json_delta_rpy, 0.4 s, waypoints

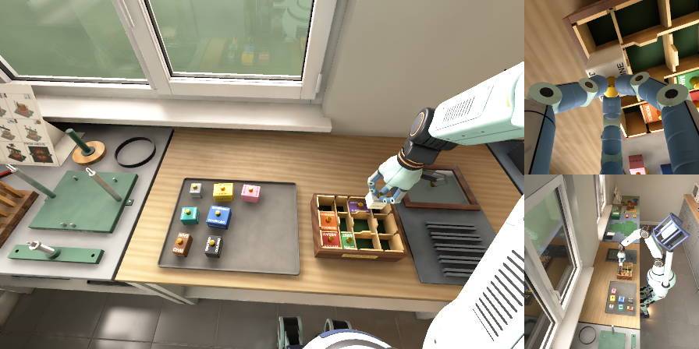R 401 -116 142, 0 1 -100, -65 76 1, 8, tips 0 -12 145, 10 6 146, -10 6 146. Base. Head 3 54. Camera 46 214 709, 58 3 -81, 5 -100 0

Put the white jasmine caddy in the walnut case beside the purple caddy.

{"arm": {"position": {"x": 3.9, "y": -29.1, "z": -5.6}, "rotation": {"roll": -0.5, "pitch": 0.0, "yaw": 0.1}, "grip": 0.16, "thumb": {"thumb_x": 0.0, "thumb_y": 23.4, "thumb_z": -15.6}, "index": {"index_x": -30.1, "index_y": -17.9, "index_z": -25.0}, "middle": {"middle_x": 30.0, "middle_y": -17.5, "middle_z": -26.0}}, "base": {"forward": -0.2, "left": 0.3, "turn_left": 0.0}}
